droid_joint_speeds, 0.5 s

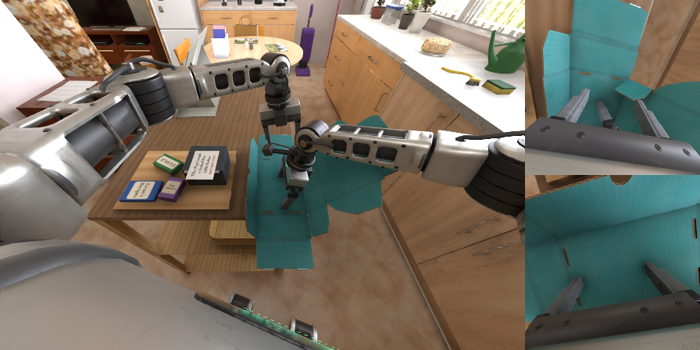R joints 81 6 -104 77 -87 64 -40, 429 67 857, -7 21 -97, 94 33 0, 110. L joints 83 23 -86 64 -87 81 58, 558 106 941, -1 -21 -98, 32 -93 19, 80. Torso joints 437. Base. Head 19 50. Camera 111 25 1305, 60 21 -77, 33 -95 0

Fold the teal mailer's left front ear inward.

[0.00, 0.00, 0.00, 0.00, 0.00, 0.00, 0.00, 0.00, 0.04, 0.46, -0.10, 0.05, -0.15, 0.14, -0.36, 0.27, 0.000, 0.000, 0.000, 0.000, 0.00, 0.00]
